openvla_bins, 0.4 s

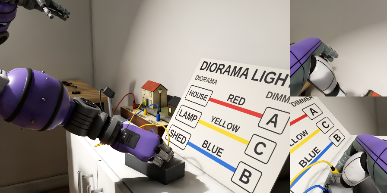R 50 137 741, 58 46 67, 70 15 -70, 0, tips 15 35 124, 16 57 125, 6 44 68, -10 40 59. L -351 -334 1256, 78 62 -3, -30 33 -89, 96, tips 15 12 123, 21 -106 124, 4 -106 125, -13 -107 122. Base. Camera 1159, 0 -98 -22

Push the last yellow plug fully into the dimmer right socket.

128 129 127 128 128 128 0 130 138 122 130 118 122 128 128 126 128 129 126 128 128 128 128 128 128 255 128 128 128 128 128 128 128 128 128 128 128 128 128 128 128
